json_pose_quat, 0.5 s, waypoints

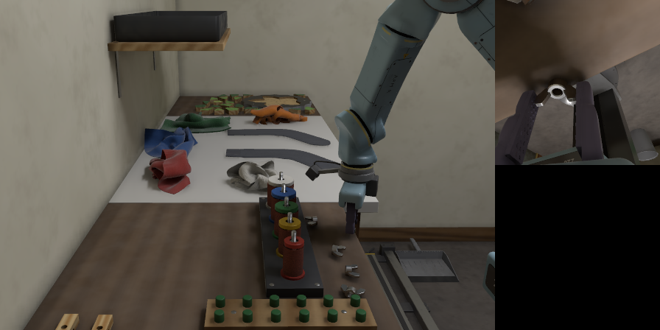R 410 -213 22, 0 0 -100, -33 -94 0, 37. Base. Camera 635 700 444, -1 -95 -32, -100 1 0
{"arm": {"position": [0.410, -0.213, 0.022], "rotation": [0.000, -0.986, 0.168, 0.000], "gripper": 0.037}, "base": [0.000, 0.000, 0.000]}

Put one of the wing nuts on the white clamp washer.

{"arm": {"position": [0.428, -0.225, 0.056], "rotation": [0.000, -0.994, 0.111, 0.000], "gripper": 0.027}}
